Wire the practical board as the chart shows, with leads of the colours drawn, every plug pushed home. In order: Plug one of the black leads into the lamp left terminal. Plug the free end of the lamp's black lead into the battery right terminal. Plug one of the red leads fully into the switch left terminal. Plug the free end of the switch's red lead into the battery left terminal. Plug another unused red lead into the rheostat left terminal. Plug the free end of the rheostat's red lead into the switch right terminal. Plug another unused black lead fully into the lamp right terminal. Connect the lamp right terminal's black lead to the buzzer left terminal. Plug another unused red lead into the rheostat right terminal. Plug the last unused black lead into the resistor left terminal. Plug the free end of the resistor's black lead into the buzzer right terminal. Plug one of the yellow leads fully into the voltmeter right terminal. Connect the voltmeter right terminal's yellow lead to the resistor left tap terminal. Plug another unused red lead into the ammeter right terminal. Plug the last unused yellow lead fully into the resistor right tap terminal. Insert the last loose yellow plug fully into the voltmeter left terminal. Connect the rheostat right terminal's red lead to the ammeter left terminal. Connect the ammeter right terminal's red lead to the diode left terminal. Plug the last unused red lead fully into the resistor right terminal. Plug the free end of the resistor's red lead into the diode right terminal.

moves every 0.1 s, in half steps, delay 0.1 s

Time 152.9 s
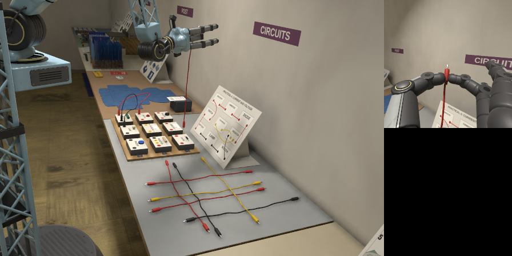C523 R503529612557479579581496441004t500483658i530595676m500510661r470595676e428435542

R475490627499488502500t500512493m500480486
R475494627499488502500t500514491m500478484
R481500624500492500500t500515490m500476482
R488504622500494500500t500516490m500475481
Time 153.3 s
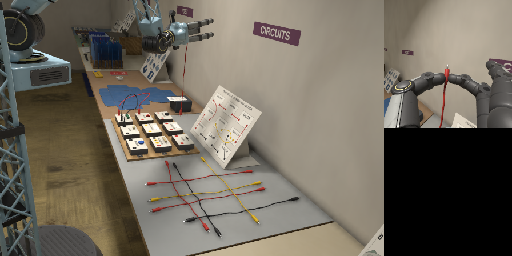C523 R498527640550479584585496448004t500483658i530595676m500510661r470595676e428437553

R498510618t500517490m500473481
R508512613500500500500
R519518609501502498500
R528520604501504498500
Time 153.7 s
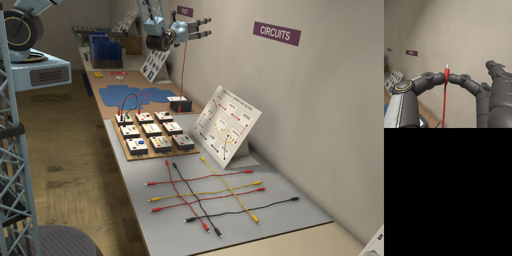C523 R499529664548478585586496450004t500483659i530595676m500510661r470595676e433444565

R536522595
R538520583500506500500
R541520570501508498500
R544522563501510498500e519544547
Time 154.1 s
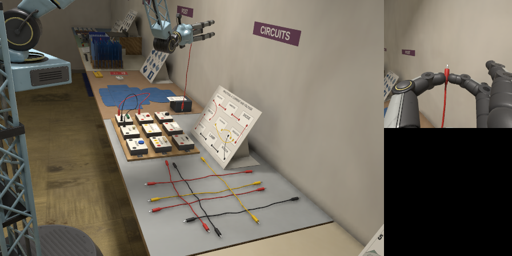C523 R506533684550477583585496447004t500483659i530595676m500510661r470595676e438454575

R546520551501510498500e517542542
R542518543501508498500
R537516531500508500500
R529514524500506500500
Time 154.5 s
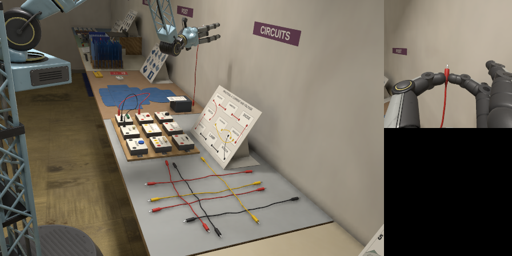C523 R515537695554475580582495443004t500483659i530595676m500510661r470595676e442462582

R522508518500506500500
R517508511t500516490i500499500m500475481r500499500
R509504505500502500500t500513492i500497501m500480486r500497501
Rt500509495i500495502m500485490r500496502
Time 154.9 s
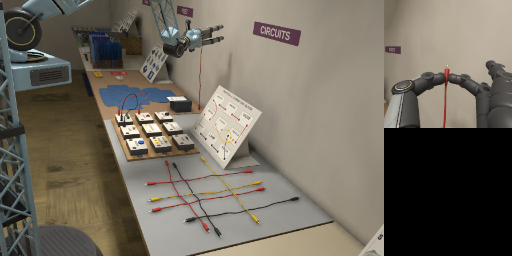C523 R519539698557475578580495440004t500483659i530594676m500510661r470594676e443465585

Ri500498501m500486491r500499501
Ri500501500r500501500
hold
hold
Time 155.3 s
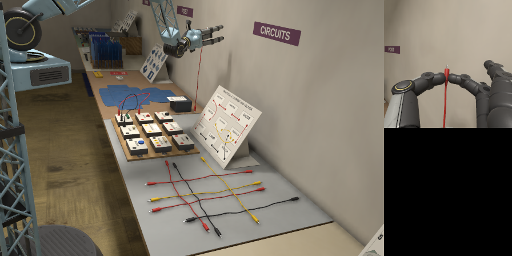C523 R520539698557475578580495440004t500483659i530593677m500510661r470592677e443465585

hold
hold
R500510500499500502500i500501499r500502499
R499522502497498503500
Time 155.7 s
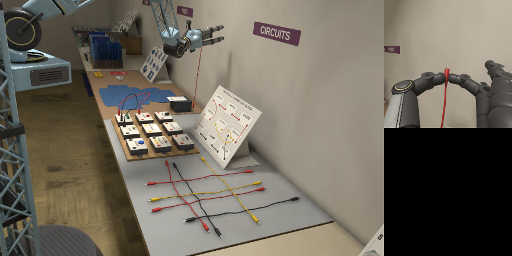C523 R520539698557475578580495440004t500483659i530593677m500510661r470593677e443465585

R497542500493496505500
R496558499491496508500
R494576501487494510500
R492584501484492510500
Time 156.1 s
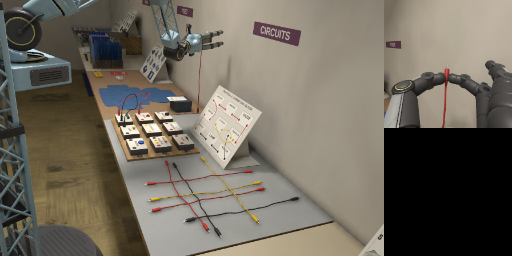C523 R519549699556481581582496442004t500483659i530594676m500510661r470594676e446469585

R486586501477490515500m500485490
R479586501471490520500t500511494m500482488
R470578501461488525500t500513492m500480486e480472502
R463576501453486529500t500514491m500478484e472458500
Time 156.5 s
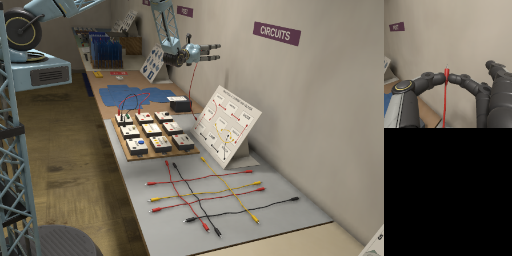C523 R516568699551502586586497449004t500483659i530594676m500510661r470594676e445469586

R460572501449484530500t500516490m500475482e470456499
R459568500447484529500t500517489m500473480e469462503
R464562499450486526500e480474499
R467554502452488523500
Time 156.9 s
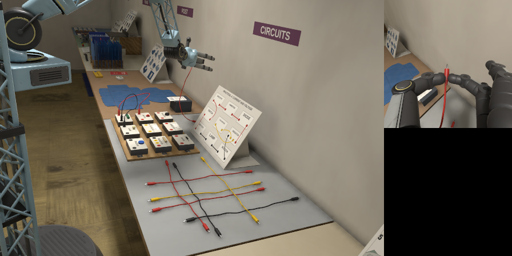C523 R507584700537541583591499459004t500483659i530594676m500509661r470594676e440463587

R470552501455488520500
R476546501462490515500
R479538501469492513500
R480530502473492511500
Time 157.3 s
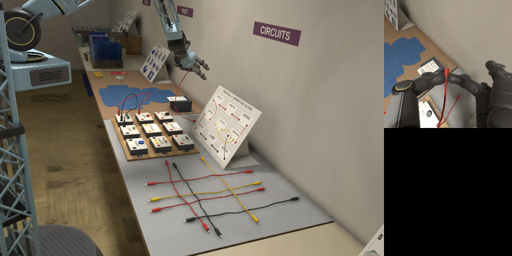C523 R501595700525568569594500466003t500483659i530594676m500509661r470594676e447468579

R484528500474492510500e569574435
R482534500470488511500e551572467
R467546502462484515500e529564509
R457556501455480517500t500516489m500476482e509554549
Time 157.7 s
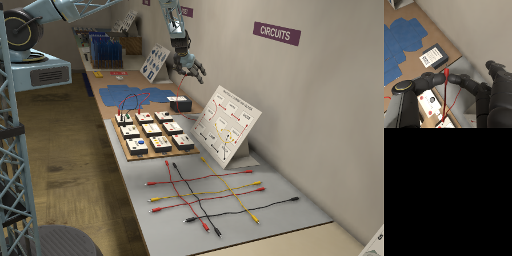C523 R497603699515583554596501472003t500483659i530594676m500509661r470594676e458481573

R452560499449476515500t500518488m500474480
R449560496446472512500
R444562493444470508500
R444564493441468506500
